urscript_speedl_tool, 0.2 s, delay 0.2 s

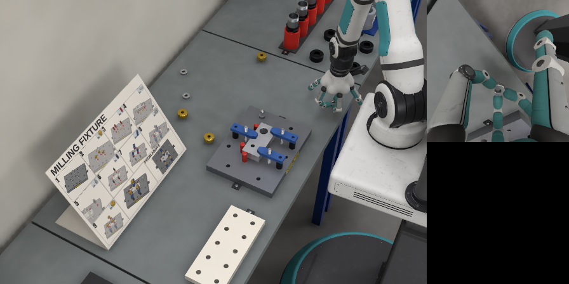R 360 1463 1406, 0 100 0, -53 0 -85, 20, tips 0 -18 132, 98 -32 141, 11 14 132, -11 15 132, -97 -32 141. Base. Camera 1497, -2 76 65, 100 2 0

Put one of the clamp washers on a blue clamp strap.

speedl(in_tool([-0.051, 0.176, -0.117, -0.01, 0.01, 0.04]), a=5)
rq_move(246)
set_thumb([0.000, 0.000, 0.000])
set_index([-0.016, 0.006, 0.005])
set_middle([0.000, 0.000, 0.000])
set_ring([0.000, 0.000, 0.000])
set_little([-0.001, 0.001, -0.002])
set_base([0.000, 0.000, 0.00])
